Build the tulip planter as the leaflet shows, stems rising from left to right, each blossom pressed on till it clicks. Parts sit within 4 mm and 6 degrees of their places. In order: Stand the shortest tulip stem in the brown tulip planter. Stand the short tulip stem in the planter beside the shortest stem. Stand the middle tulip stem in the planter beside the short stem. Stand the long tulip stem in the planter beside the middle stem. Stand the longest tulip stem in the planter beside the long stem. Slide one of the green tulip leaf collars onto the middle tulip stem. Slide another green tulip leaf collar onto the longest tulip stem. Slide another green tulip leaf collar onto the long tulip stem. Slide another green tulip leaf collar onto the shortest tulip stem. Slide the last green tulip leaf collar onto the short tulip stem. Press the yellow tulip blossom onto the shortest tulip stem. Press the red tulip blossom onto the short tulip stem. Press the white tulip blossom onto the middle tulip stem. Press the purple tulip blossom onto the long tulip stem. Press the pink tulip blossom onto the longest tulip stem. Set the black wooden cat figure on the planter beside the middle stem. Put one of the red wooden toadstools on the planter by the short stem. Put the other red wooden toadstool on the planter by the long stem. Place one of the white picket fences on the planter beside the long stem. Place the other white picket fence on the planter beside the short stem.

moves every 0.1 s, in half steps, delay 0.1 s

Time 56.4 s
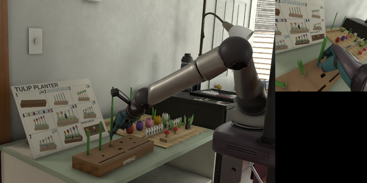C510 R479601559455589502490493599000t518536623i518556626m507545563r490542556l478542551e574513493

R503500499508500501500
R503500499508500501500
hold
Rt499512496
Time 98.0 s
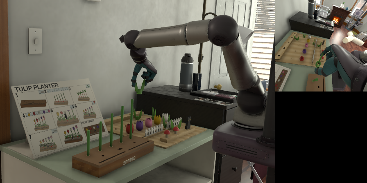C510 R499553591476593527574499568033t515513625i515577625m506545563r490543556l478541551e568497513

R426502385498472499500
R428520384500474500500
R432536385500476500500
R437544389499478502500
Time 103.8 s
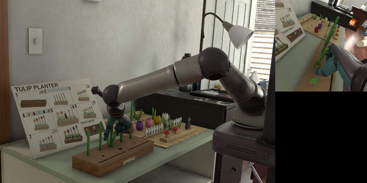C510 R479603559470593520555500583039t515509624i515581625m506545563r490543556l478541551e559522498

Rt501500500i500503500m500499505r500499502l501498503
Rt500501500m500498507r500498506l500498505
R510490501m500499507r500499504l500499504
R525474500t500501500m500500506r500497504l500500502
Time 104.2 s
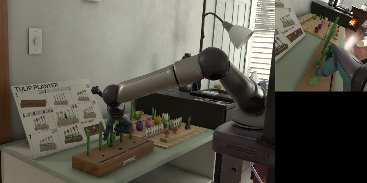C510 R480602559470593520556500583040t515509624i515584625m506543571r490541561l478540556e559522498

R551462512t500499500i500502500r500498504l500500502
R579460534
R599468562
R606482584500502500500r500501501l501500502
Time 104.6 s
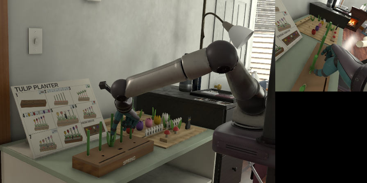C510 R490597564470593520555500583041t515508624i515586625m506543574r490539564l478540557e567514497

R601492599m500500501r500501501
R591496608500504500500r500501501
R582496618r500500501l500500501
R575494626500506500500
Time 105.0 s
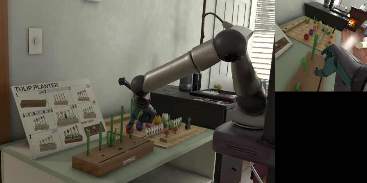C510 R507595584470593520557501582042t515508624i515586625m506543574r490540566l479539559e570506501

R567494629501506498500
R560492631501508498500
R555490634500508500500
R553490633502508501500
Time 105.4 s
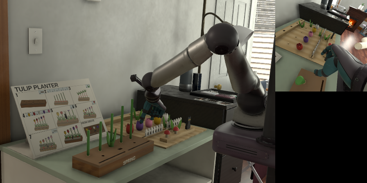C510 R516594603471593521560501580042t515508624i515586625m506543574r490540566l479539559e565502510

R552490635502506501500
R550490634502506501500
R552492635500506500500
R552494635500506500500
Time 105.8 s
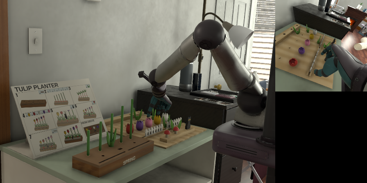C510 R524593626472593522563501578042t515508624i515586625m506543574r490540566l479539559e557500524

R554498636500506500500
R555500634
R556506632502504501500
R558512631
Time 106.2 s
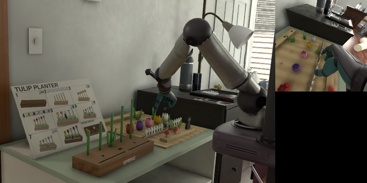C510 R534594652473593523565500576042t515508624i515586625m506543574r490540566l479539559e551499543

R556522619
R548532599
R536536568
R519532536
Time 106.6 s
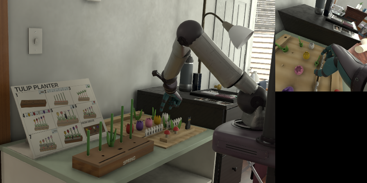C510 R541599668473593523565500576042t515508624i515586625m506543574r490540566l479539559e548501560

R511524512
R503514503
R503510499
hold
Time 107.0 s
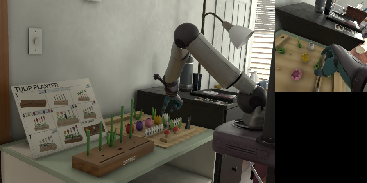C510 R542602669473593523565500576042t515508624i515586625m506543574r490540566l479539559e546502563

hold
hold
hold
R504518499
R504540499
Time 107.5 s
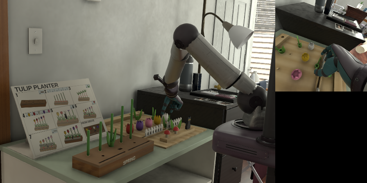C510 R542603668473593523565500576042t515508624i515586625m506543574r490540566l479539559e546503563

R504556499
R504556499
R503538499
hold
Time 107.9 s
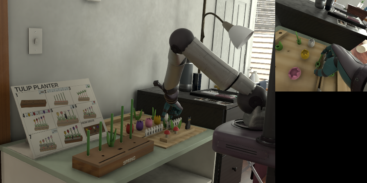C510 R542612668473593523565500576042t515508624i515586625m506543574r490540566l479539559e542508565

hold
hold
Rt500504500i500495500
hold
Rt500504500i500495500
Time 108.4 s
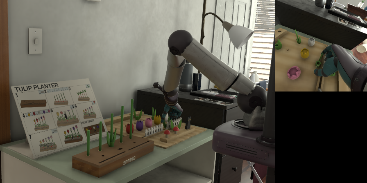C510 R542612668473593523565500576036t515511624i515581625m506543574r490540566l479539559e542509565

Rt500504500i500495500
Ri500495500
Rt500499500i500499500
Rt501503500i501496500m500500499
Rt501509499i501492499m500500497r500500498l500500498
Rt500512499i501489499r500500497l501500497
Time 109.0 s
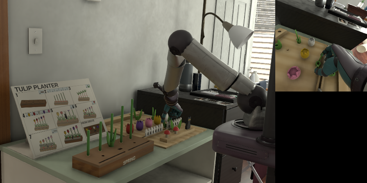C510 R542612668473593523565500576033t515512624i515578625m506543573r490540566l478539559e542509565

R502494501t500511499m500500497r500500497
R502490501t500513499i501488499m500500497r500500497l501501498
R502484501m500500497r500500497l500500498
R503482499i501488498m500500497r500500497l500500498
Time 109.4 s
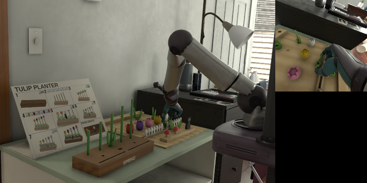C510 R542611668473593523565500576032t515513624i515578626m506543570r490540562l479540556e542508565

Rm500500497r500500497l500500498
R502492501
R502496501m500500497r500501497l500501498
hold
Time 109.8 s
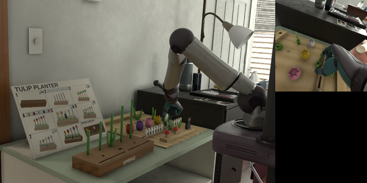C510 R542609668473593523565500576032t515513625i515578625m506543566r491540559l479540554e543507565

hold
R496482492500498500500m500501498r499501499l500501498
R490464482e519474477
R471442460e526464450
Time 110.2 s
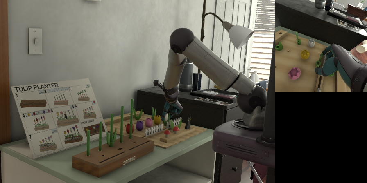C510 R542608668473593523565500576033t515513625i515578625m506544564r490541557l478541551e544505563

R458430439499498502500t501512499m500501499r500502499e530462426
R445422421500496500500
R442422412500496500500
R443424408500496500500
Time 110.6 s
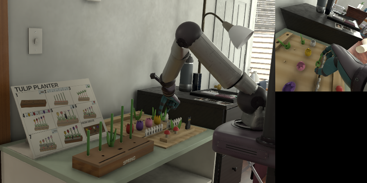C510 R533595656472593523563500577033t515513625i515577625m506545562r490543556l478542551e549499549

R448426406499496502500
R451426402499494502500
R452426401
R452426401500496500500
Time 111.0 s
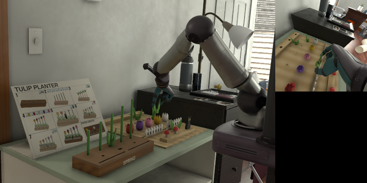C510 R524582639471593522561500579033t515513625i515577625m506545562r490543556l478542550e558495533

R452426401500496500500
R452428401500494500500
R453428399499494502500
R455428399e558486457
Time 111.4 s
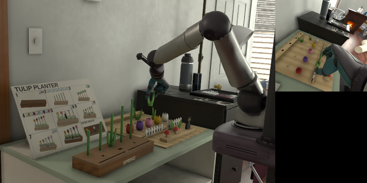C510 R516571624470593522559500581033t515513625i515577625m506545562r490543556l478542550e568492522

R453428399499496502500
R453432397499496502500
R452436396500494500500
R452444394500494500500
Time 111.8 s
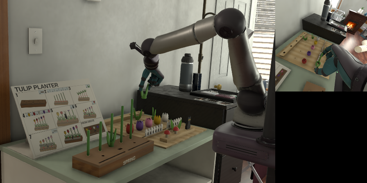C510 R508560607469593521557501582033t515513625i515577625m506545562r490543556l478542550e577491515

R452454394500494500500
R460478410499494502500
R469502430
R482518460
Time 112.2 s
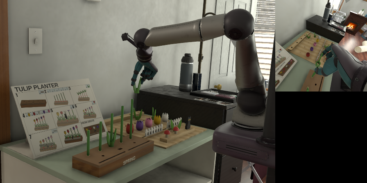C510 R500553590468593520554501584033t515513625i515577625m506545562r490543556l478542550e580492510

R491522482
R499520496
R502514501
hold
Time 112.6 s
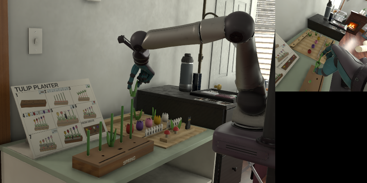C510 R498557586467592520554501584033t515513625i515577625m506545562r490543556l478542550e579494509

hold
hold
hold
R502502501
R499504502
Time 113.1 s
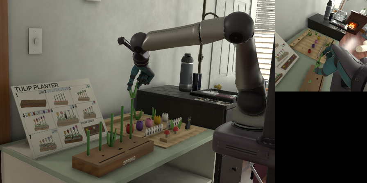C510 R498557586467592520554501584033t515513625i515577625m506545562r490543556l478542550e578494509

R499506502501502498500
hold
R502506501
R503508499
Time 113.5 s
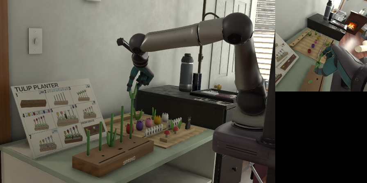C510 R498558586468593520555500584033t515513625i515577625m506545562r490543556l478542550e577495509

R504512501
R504514501
R504512501
R502508501
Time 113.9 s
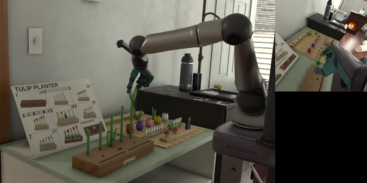C510 R498561586468593520555500584033t515513625i515577625m506545562r490543556l478542550e577495508

hold
hold
hold
R504516501
R504538501
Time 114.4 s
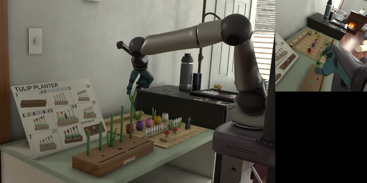C510 R498561586468593520555500584033t515513625i515577625m506545562r490543556l478542550e576496508

R502562501
R503578499
R503588499
R504594501
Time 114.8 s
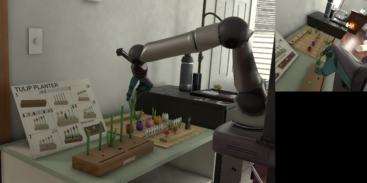C510 R498572586468593520555500584033t515513625i515577625m506545562r490543556l478542550e572500506

R502594501
R502594501
R502592501
R504588501
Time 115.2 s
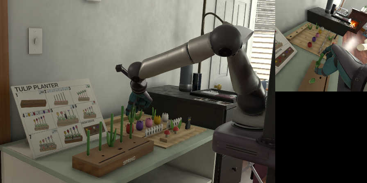C510 R498588586468593520555500584033t515513625i515577625m506545562r490543556l478542550e566507503

R504576501
R504562501
R502538501
hold
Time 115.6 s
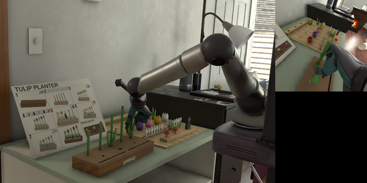C510 R498602586469593520555500584033t515513625i515577625m506545562r490543556l478542550e562513502

hold
hold
Ri501489499
Rt500506500i500495500
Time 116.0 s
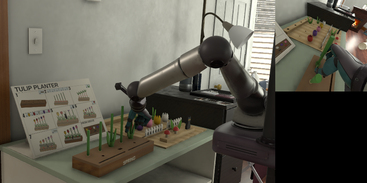C510 R498602586468593520555500584033t515513625i515578625m506545562r490543556l478542550e561513502

Rt500499500i500501500
Rt500497500i500502500
Rt500496500i500504500
Rt500496500
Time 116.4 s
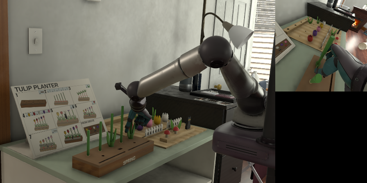C510 R498602586468593520555500584037t515510625i515580625m506545562r490543556l478542550e561513502

Rt500498500i500504500m500499502r500499502l500499501
Rm500499507r500498504l500499503
Rt500501500m500499508r500499503l501498506
R513490500m500499507r500499506l500500504
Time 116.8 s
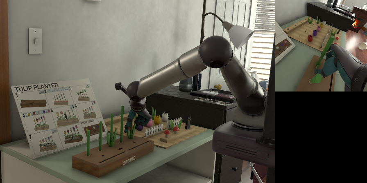C510 R498602586468593520555500584040t515509625i514584625m506544570r490541559l478540555e561513502

R525478500i500499500m500500506r500499505l501499506
R550472515t500511500i500488500r500499506
R573476538
R579484570500498500500t500510500i500488500
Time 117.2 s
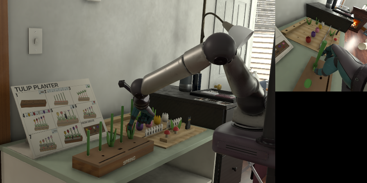C510 R506598590468593520555501584026t515518625i515574626m506544574r490540566l479539560e566509502

R567490598t500510500i501487500
R544492617500496500500t500510500i501489500
R525490629t500511500
R508486634t500503499i500495499
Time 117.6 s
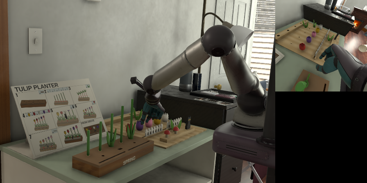C510 R513597606468593519553501585010t515528625i516563626m506544574r490540566l479539560e562504511

R497484635500498500500t501506498i501492498m500500498r500500498l500500498
R489484634t500502500i499500500m500499500r500501500l500499500
R487482635502496501500i499502501m500500501r500500501l500500501
R485484634m500500501r500500501l500500501
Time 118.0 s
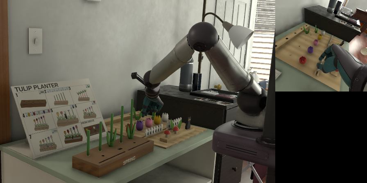C510 R511595629468593519552501585004t515532624i516560625m506543574r490540566l479539560e552502528

R485484634
R487486633500498500500
R487488633
R491490635502498501500
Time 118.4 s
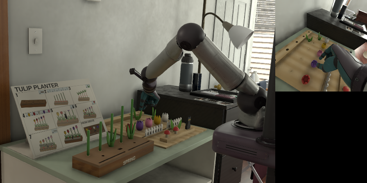C510 R508593652468593518551500586005t515532625i515561626m506544574r490540566l479539560e546503547

R493494635501498503500
R497500635
R499504635
R504512635502498501500
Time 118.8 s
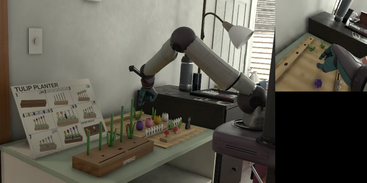C510 R507593678468593518550500587005t515532625i515561626m506544574r490540566l479539560e543507566

R506518634
R508526617
R507534596
R505536563
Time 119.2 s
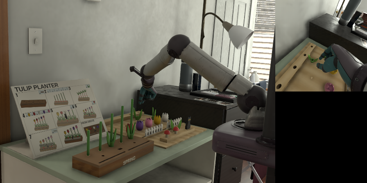C510 R508597695468593518549500587005t515532625i515561626m506544574r490540566l479539560e543515584

R503532533
R502522511
R502514501
R503510499
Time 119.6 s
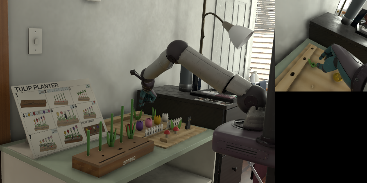C510 R508602700467593519549500587005t515532625i515561626m506544574r490540566l479539560e542519589

hold
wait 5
R501498498
hold
hold
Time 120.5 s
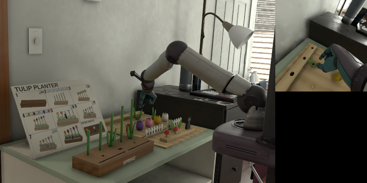C510 R508602700467593519549500587005t515532625i515561626m506544574r490540566l479539560e542520588

hold
R503518499
R504538499
R504554499
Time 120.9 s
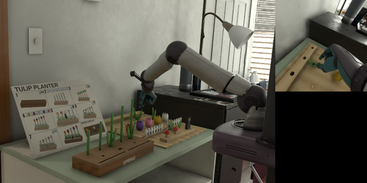C510 R508605699467593519549500587005t515532625i515561626m506544574r490540566l479539560e541521589

R504554499
R503536499
R503518499
hold
